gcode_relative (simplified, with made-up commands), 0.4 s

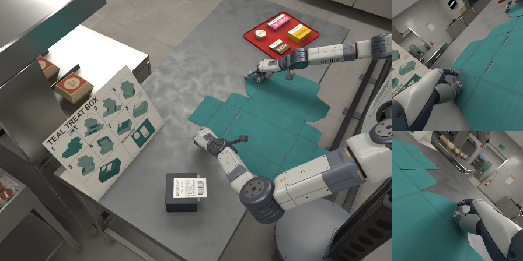R 575 -288 833, 22 6 -97, 94 25 23, 0, tips 33 78 94, 29 111 121, 5 40 64, -10 37 59, -22 37 54. L 602 150 833, 20 -12 -97, -85 48 -23, 0, tips 33 -78 95, 28 -110 121, 6 -40 64, -10 -37 59, -22 -37 55. Base. Camera 225 826 2010, 31 -49 -81, -85 -53 0

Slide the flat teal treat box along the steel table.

T1 G91 G1 X-1.6 Y-1.1 Z-0.1
T2 G91 G1 X-0.7 Y-0.3 Z0.1 A0.1 B-0.3 C-0.3 S0.5
T2 M100 (index) 0.4 1.2 0.5
